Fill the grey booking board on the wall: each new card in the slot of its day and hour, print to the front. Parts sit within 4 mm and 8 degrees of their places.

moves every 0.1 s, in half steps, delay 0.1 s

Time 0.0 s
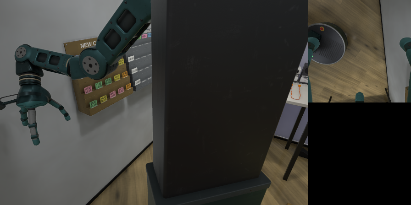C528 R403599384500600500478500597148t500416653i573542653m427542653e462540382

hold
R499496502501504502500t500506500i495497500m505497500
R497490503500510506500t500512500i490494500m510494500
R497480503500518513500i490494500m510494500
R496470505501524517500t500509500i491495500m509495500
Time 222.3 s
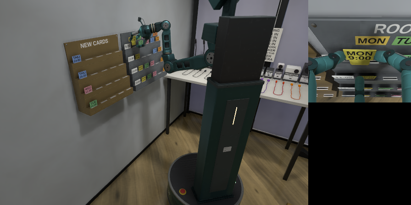C528 R471559591432558546573541556056t500463652i532519652m470517652e534597560

R500504527
R500506515
R498506506
hold
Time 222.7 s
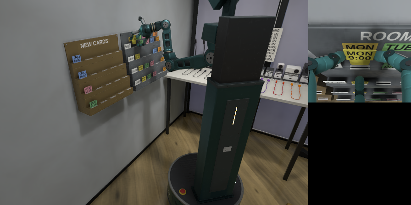C528 R472559596432557546572541556056t500463652i532519652m470517652e537596563

hold
R500500500
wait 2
R500514500500498500500
R500528500500496500500
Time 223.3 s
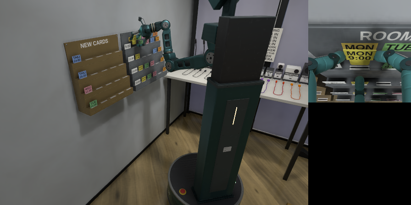C528 R471559596432557546572541556056t500463652i532519652m470517652e537596563

R500532500
R500528500
R500526500
R500528500
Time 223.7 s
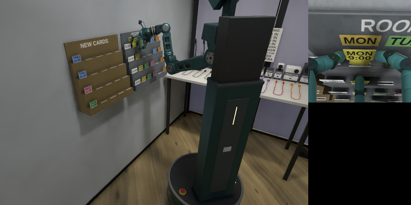C528 R471565596432557545571541557056t500463652i532519652m470517652e539601562

R502526501
R502522501
R502512501
hold
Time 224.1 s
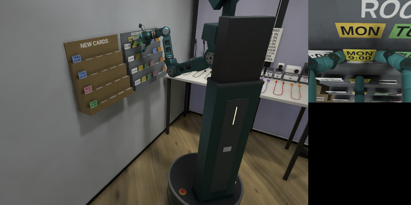C528 R471570596432557545571541557056t500463652i532519652m470517652e540605560

hold
R504500501
R508500500t500501500i499500500
R516496494t500499500i501500500m499500500
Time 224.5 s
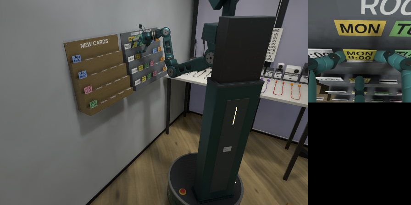C528 R472571596432557545571541557056t500463652i532519652m470517652e541606560

R524492488t500499500i502501500m499501500
R528490477t500496500i504502500m496503500
R523492465t500495500i504502500m494503500
R503496447m495503501
